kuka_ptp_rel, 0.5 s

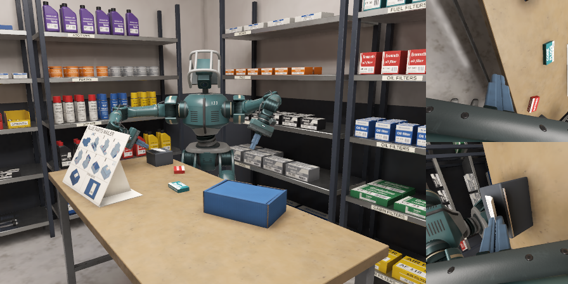R joints 91 66 -101 79 -34 100 -22, 396 -304 912, -44 71 -54, 34 -42 -84, 0. L joints 109 35 -117 50 -46 70 15, 651 265 963, 24 -41 -88, 8 -90 44, 0. Torso joints 297. Base. Camera 2196 175 1303, -98 -6 -20, -6 100 -1

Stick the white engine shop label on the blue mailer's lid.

R: PTP_REL {A1 7.34, A2 0.51, A3 0.54, A4 0.93, A5 2.98, A6 4.14, A7 6.56}
R: GRIP(0.0)
L: PTP_REL {A1 0.01, A2 -0.04, A3 0.00, A4 -0.06, A5 0.01, A6 0.04, A7 0.00}
L: GRIP(0.4)
